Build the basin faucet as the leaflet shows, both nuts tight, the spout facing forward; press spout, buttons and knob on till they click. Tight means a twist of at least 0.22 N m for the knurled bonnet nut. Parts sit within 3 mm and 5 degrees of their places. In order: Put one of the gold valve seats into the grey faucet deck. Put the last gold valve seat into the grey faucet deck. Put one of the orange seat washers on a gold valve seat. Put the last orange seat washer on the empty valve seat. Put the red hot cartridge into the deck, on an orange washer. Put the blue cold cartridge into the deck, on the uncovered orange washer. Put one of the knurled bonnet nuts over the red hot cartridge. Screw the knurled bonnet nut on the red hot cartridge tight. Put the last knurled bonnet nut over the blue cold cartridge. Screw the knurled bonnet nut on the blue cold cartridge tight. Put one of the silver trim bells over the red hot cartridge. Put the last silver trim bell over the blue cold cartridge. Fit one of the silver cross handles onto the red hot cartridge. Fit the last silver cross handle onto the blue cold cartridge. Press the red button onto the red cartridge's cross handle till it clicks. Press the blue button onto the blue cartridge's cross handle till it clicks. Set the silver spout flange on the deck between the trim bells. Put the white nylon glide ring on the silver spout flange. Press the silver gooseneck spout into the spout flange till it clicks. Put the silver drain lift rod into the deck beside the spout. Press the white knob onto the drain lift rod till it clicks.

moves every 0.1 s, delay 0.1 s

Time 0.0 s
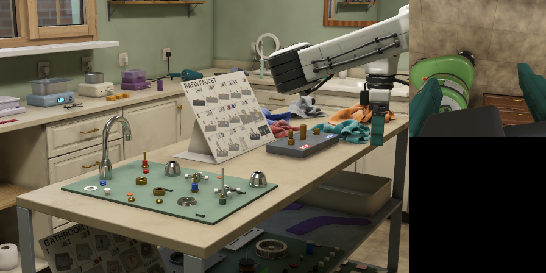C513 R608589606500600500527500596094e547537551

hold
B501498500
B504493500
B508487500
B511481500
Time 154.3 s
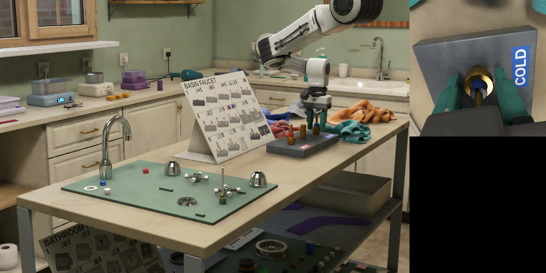C513 R605623792500600500589500455041e556543729

R500500500500446500500
R500499500499446500500
R501500499499445500500e503509497
R500500500500445500500
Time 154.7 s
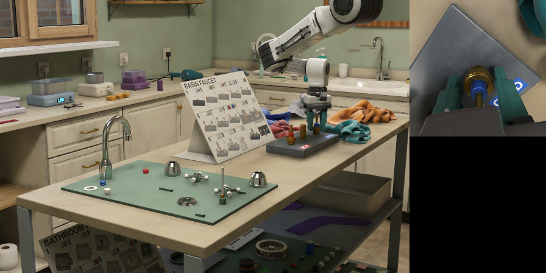C513 R605623793500600500594500534041e557547727

R501500500500446500500
R500500500500446500500e502508496
R500500500500445500500
R500499500500445500500
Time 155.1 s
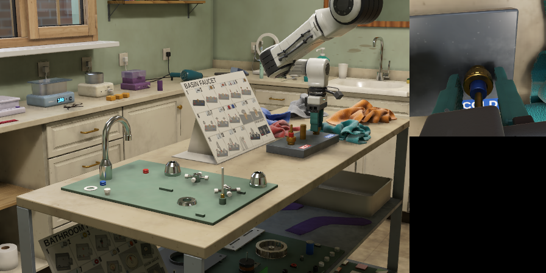C513 R605623792500600500539500592041e558551726

R500500499500445500500e504510495
R500500500500446500500
R500500500500447500500
R501500500500464500500e503506497
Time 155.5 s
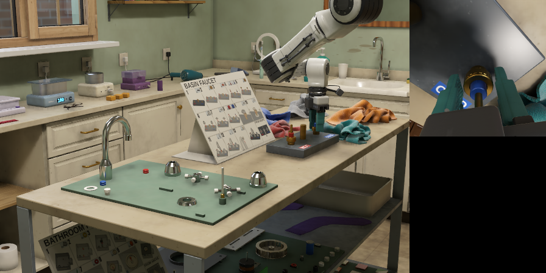C513 R605623793500600500458500591041e560555723

R501499500500486500500
hold
R500500500500500500481
hold
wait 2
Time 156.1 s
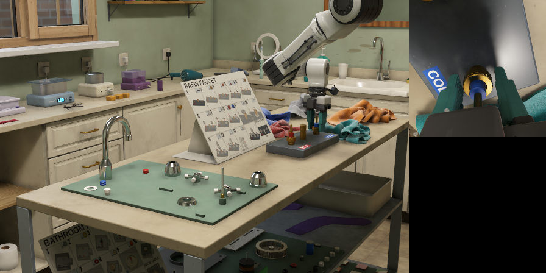C513 R605623793500600500431500573041e561557723

hold
hold
R500499500500501500500
R500499500500518500500
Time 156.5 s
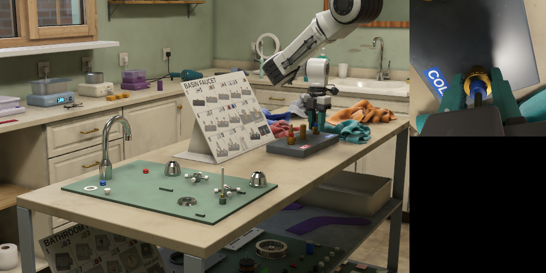C513 R605623792500600500432500573032e561557723

R500499500501540500500
R500499500501552500500e494489505
R500499500501555500500
R500499500501555501500
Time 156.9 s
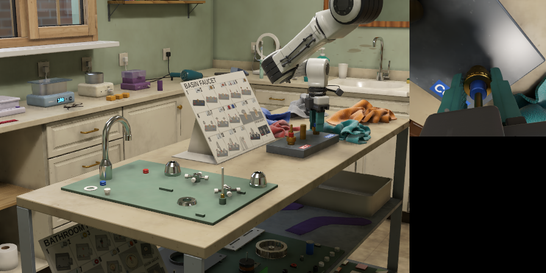C513 R605623792500600500474500597032e559554724

R500499500501555501500e495489505
R500499500501555500500
R500499500501554500500e496489504
R500499500501554500500
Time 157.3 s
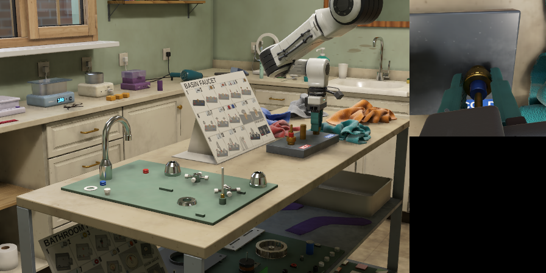C513 R605623792500600499554501584032e558550726

R500499500501555500500
R500499500501555500500e496490504
R500499500501555500500
R500499500501555500500
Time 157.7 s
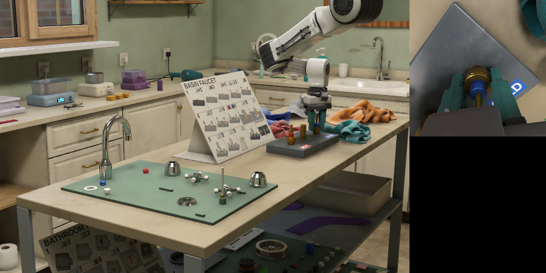C513 R605623792500600499598500518032e557546728

R500499500501554500500e498492503
R500499500500554500500
R500499500500555500500
R500499500500555500500e498492503
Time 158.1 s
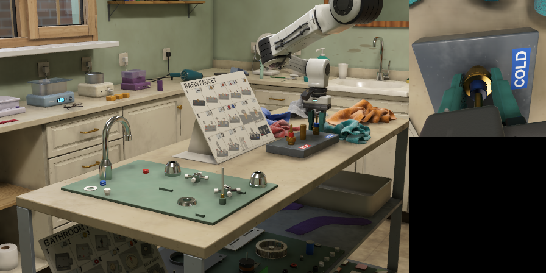C513 R605623792500600500580500441032e556542730

R500499500500555500500
R500499500500555500500e499492503
R500499500500555500500
R500499500500554500500e499493502
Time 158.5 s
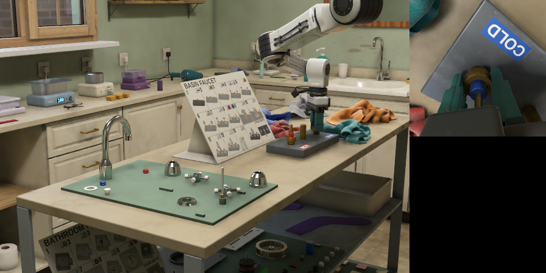C513 R605623792500600500511500401032e556539731

R500499500500554500500
R500499500500555500500e499493502
R500499500500555500500
R500499500500555500500
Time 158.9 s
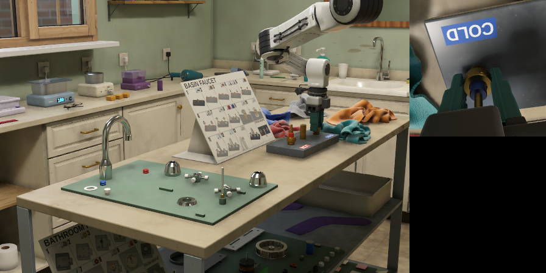C513 R605623792500600500434500424032e556537732

R500499500500555500500e500494502
R500499500500555500500
R500499500500553500500e500494502
R500499500500536500500
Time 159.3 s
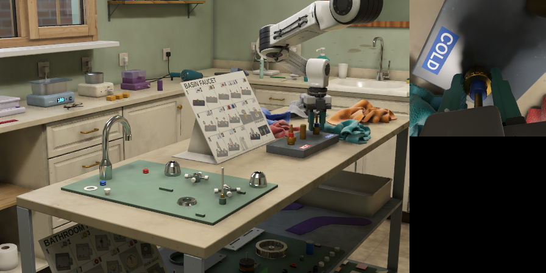C513 R605623792500600500400500497032e556535733

R500499500500515500500
hold
hold
hold
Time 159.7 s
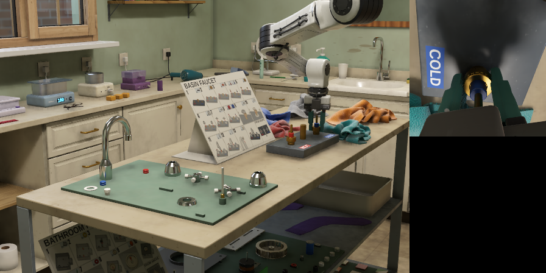C513 R605624792500600500404500529032e556534733

hold
hold
hold
hold
R500498500500500500510
R500498500500500500509
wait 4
R500501499500492500500
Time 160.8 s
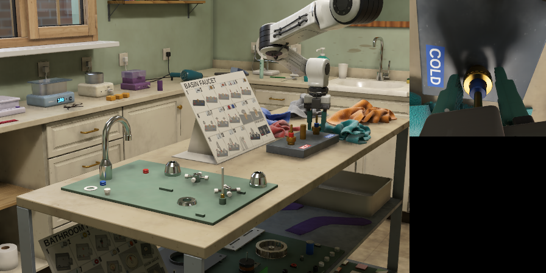C513 R605623792500600500404500529041e556534733

R500500499500472500500
R500500500500456500500e499502499
R500500500500451500500
R500500500500450500500
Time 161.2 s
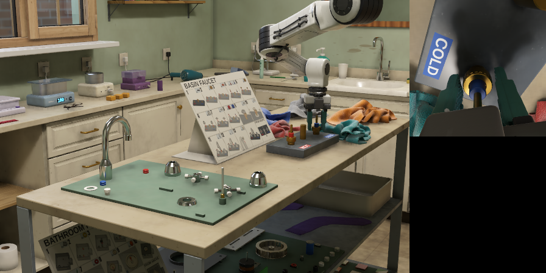C513 R605623792500600500400500492041e556535733

R500500500500449500500e500504498
R501500500500449500500
R501500499500450500500
R500499499500450500500e500505498
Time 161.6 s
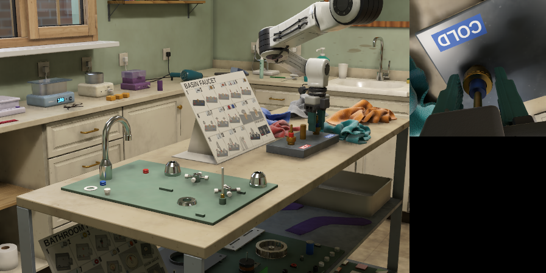C513 R605623793500600500433500426041e556537732

R500499500500449500500
R500500500500449500500e500503499
R500500500500450500500
R500499500500450500500
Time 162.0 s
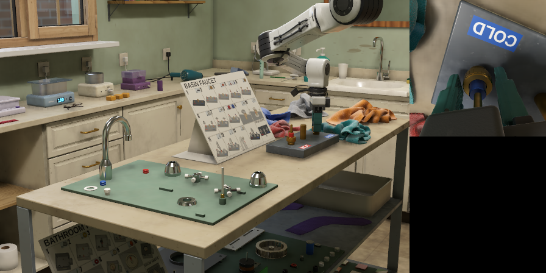C513 R605623792500600500503500400041e556539731

R500500500500449500500e501506497
R500500500500449500500
R500500500500450500500e501505498
R500500500500450499500
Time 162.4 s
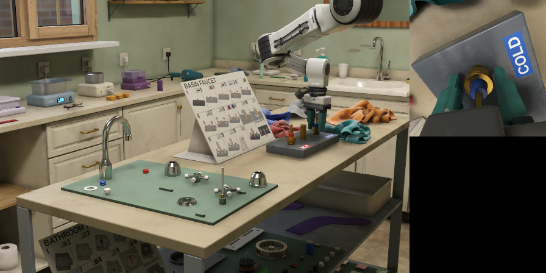C513 R605623792500600500571500429041e556542730

R500500500500449499500
R500500499499449500500e502506498
R501499500499450500500
R501499500500450500500
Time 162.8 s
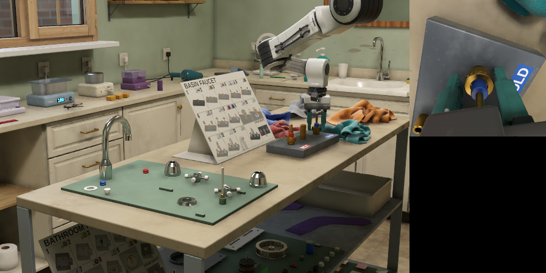C513 R605623792500600500600500498041e556545728

R500500499500449500500e501508496
R500500500500457500500
R500500500500477500500
hold
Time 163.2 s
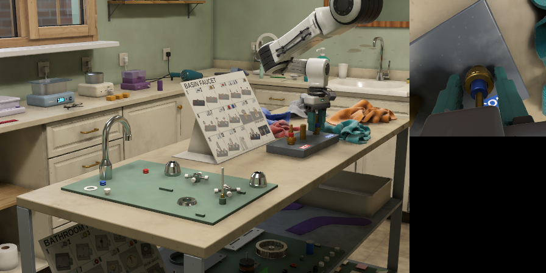C513 R605623792500600500577500564041e557548727

hold
R500500500500500500481
hold
hold
hold
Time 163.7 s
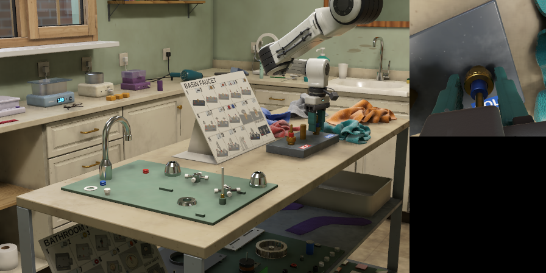C513 R605623792500600500573500569040e557548727

hold
hold
R500499500500509500500
R500499500500529500500
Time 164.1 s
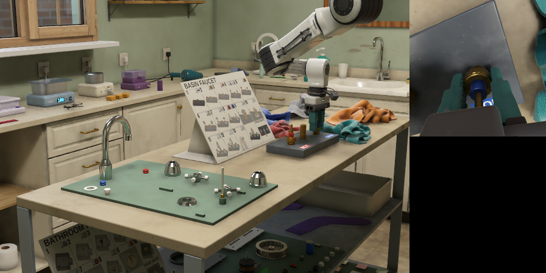C513 R605623792500600500573500569032e557548727

R500499500500546500500e498490504
R500499499500553501500
R500499499501554501500
R500499499501554500500e497491504
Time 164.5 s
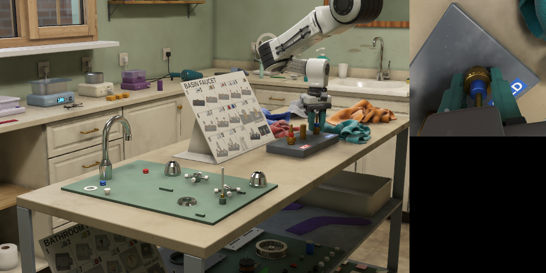C513 R605623792500600500599500516032e557546728

R500499499500554500500
R500499499500554501500
R500499500500552501500e499492503
R500499500500545501500
